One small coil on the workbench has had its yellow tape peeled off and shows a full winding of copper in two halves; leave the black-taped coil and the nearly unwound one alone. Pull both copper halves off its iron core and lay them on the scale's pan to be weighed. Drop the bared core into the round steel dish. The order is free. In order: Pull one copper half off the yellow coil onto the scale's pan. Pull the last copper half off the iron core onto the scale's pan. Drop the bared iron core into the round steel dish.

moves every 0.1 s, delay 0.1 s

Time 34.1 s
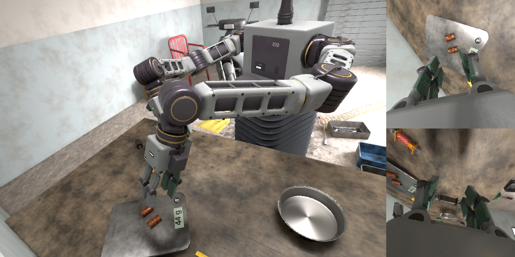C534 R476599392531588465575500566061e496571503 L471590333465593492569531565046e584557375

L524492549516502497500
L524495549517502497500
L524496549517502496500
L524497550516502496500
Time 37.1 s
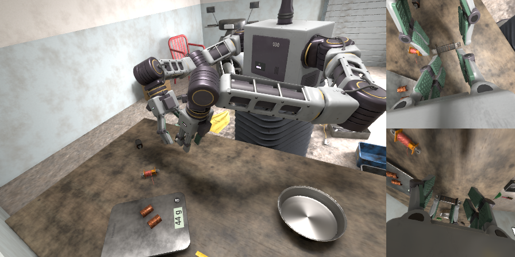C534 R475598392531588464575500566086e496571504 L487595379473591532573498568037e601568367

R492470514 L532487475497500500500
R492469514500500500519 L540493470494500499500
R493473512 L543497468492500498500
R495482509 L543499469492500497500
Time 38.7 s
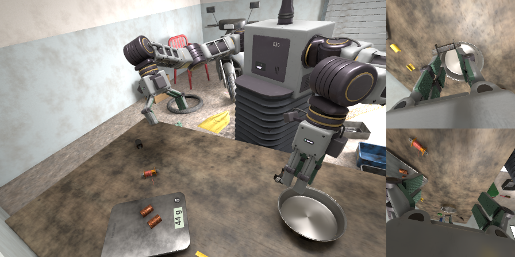C534 R471584398531588465575500566112e494564506 L556596329483598490573519565037e661562367

L516531489
L507529496499500500500
L502523500
L501517502
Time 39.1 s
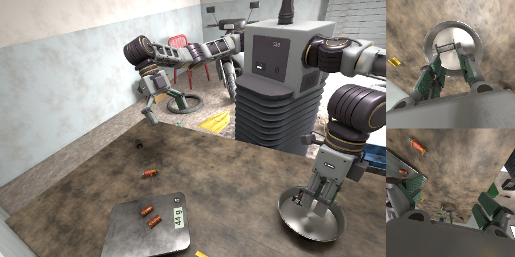C534 R471584398531588465575500566112e494564506 L563609325484598487574521564037e666562369

L501511502
L500505502
hold
hold
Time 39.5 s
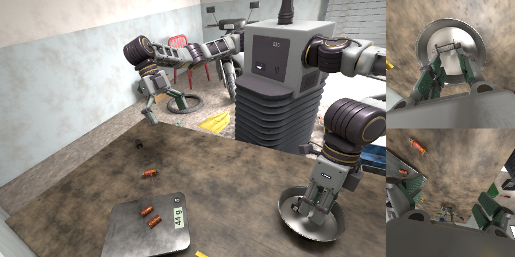C534 R471584398531588465575500566112e494564505 L563614325484598487573521565037e666562370

hold
L501498502
L501498501500500500511
hold
hold
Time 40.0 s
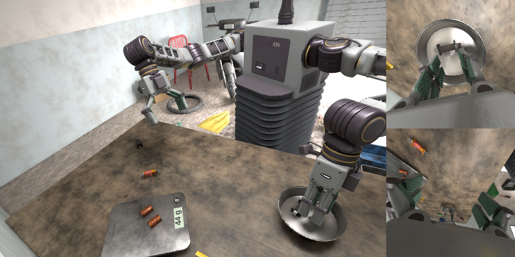C534 R471584398531588465575500566112e494564506 L563614325484598487574521565048e666562370

L500498502
L500496502
L501487502
L501476502
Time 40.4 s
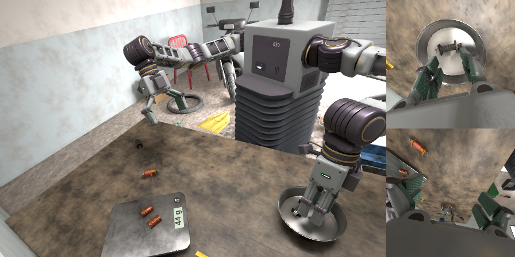C534 R471584398531588465575500566112e494564506 L563612325484598487574521565048e666562369

L502464503
L503458506500500500532
L507456512
L510460518500500500540
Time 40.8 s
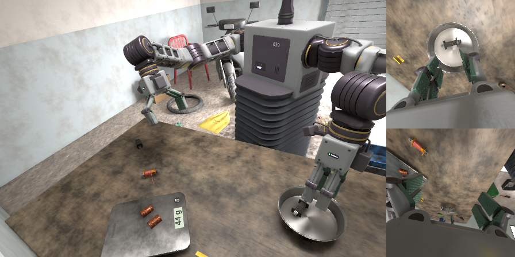C534 R471584398531588465575500566112e494564506 L564596327484598487574521564061e666561370

L511467519500500500540
L510476517500500499533
L506487510
hold
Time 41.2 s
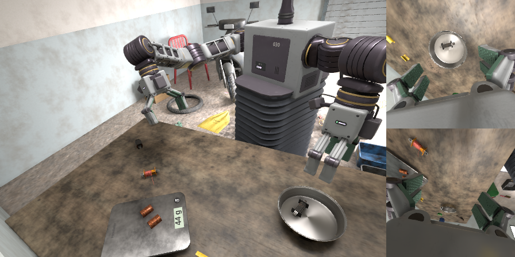C534 R471584398531588465575500566112e494564505 L568586333484598486574521564112e668559371

hold
hold
L501498502
hold
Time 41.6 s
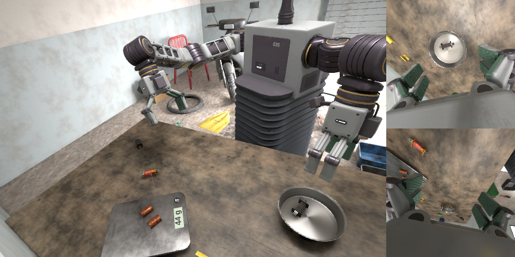C534 R471584398531588465575500566112e494564505 L567587333485598487574520564112e668559371

hold
hold
hold
hold
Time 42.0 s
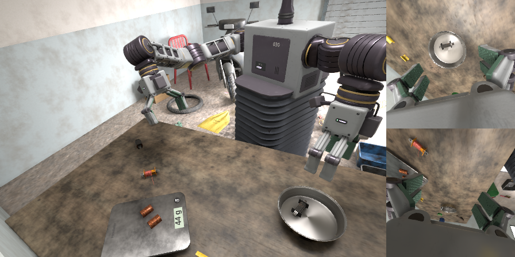C534 R471584398531588465575500566112e494564505 L568586333485598487574520564112e668559371

hold
hold
hold
hold
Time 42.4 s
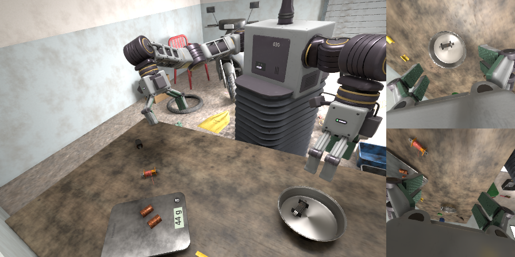C534 R471584398531588465575500566112e494564505 L568586333485598487574520564112e668559371

done
